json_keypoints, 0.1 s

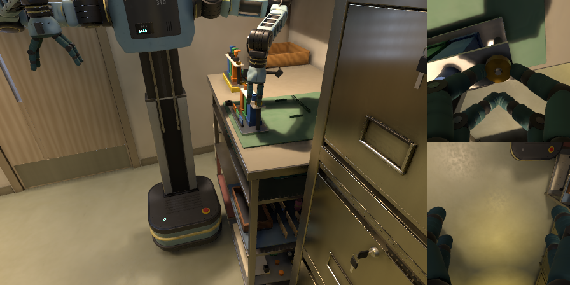R 303 -329 1209, 0 0 -100, 0 100 0, 112, tips 19 -66 131, 19 66 131, -19 66 131, -19 -66 131. L 370 316 1006, -3 -8 -100, 94 -34 0, 21, tips 20 18 130, 19 -19 130, -19 -4 130, -19 5 130. Base. Camera 1253 -18 1402, -84 16 -52, 22 97 -6
{"right": {"points": [302.9, -329.3, 1329.2, 302.6, -395.1, 1209.2, 302.7, -263.4, 1209.2], "thumb": [18.6, -65.8, 131.2], "index": [18.6, 65.7, 131.2], "middle": [-18.6, 65.7, 131.2], "ring": [-18.6, -65.7, 131.2]}, "left": {"points": [373.5, 326.0, 1125.4, 389.7, 309.1, 1005.9, 350.9, 323.1, 1005.7], "thumb": [19.9, 18.2, 129.7], "index": [18.6, -19.3, 130.5], "middle": [-18.6, -4.2, 129.5], "ring": [-18.6, 4.7, 129.5]}, "base": [0.0, 0.0, 0.000]}

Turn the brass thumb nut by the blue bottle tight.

{"right": {"points": [302.9, -329.1, 1329.2, 302.7, -394.9, 1209.2, 302.8, -263.2, 1209.1]}, "left": {"points": [373.6, 326.1, 1126.0, 383.3, 311.6, 1006.5, 358.0, 321.3, 1006.4], "thumb": [18.9, 9.1, 126.7], "index": [18.6, -4.3, 125.5], "middle": [-18.6, 8.8, 122.5], "ring": [-18.6, -8.3, 122.5]}, "base": [0.2, 0.0, 0.000]}
